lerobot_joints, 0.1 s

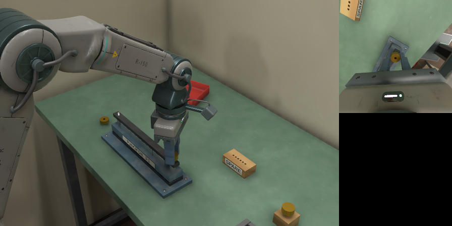R joints 18 22 9 102 -4 57 -114, 539 -93 94, -1 0 -100, -96 -28 1, 27. Torso joints 393. Camera -74 -520 730, 67 47 -57, 56 -82 -2
{"j1.pos": 18.4, "j2.pos": 22.3, "j3.pos": 9.4, "j4.pos": 101.9, "j5.pos": -4.4, "j6.pos": 56.5, "j7.pos": -113.6, "grip.pos": 24, "t1.pos": 393.1}

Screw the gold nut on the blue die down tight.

{"j1.pos": 14.5, "j2.pos": 22.1, "j3.pos": 4.3, "j4.pos": 101.9, "j5.pos": -1.9, "j6.pos": 56.4, "j7.pos": -90.0, "grip.pos": 19, "t1.pos": 393.1}
